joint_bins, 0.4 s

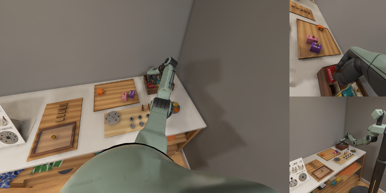R joints 35 52 50 36 -88 -67, 732 -301 114, 1 2 -100, 81 59 2, 0, tips 19 41 148, 22 67 150, 8 53 80, -13 44 75. Torso joints 632. Base. Head -19 52. Camera 102 -25 786, 59 -20 -78, -33 -95 0

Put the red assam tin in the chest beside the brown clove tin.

128 128 109 129 143 117 0 128 128 128 128 128 128 128 128 128 128 128 128 128 128 128 128 128 128
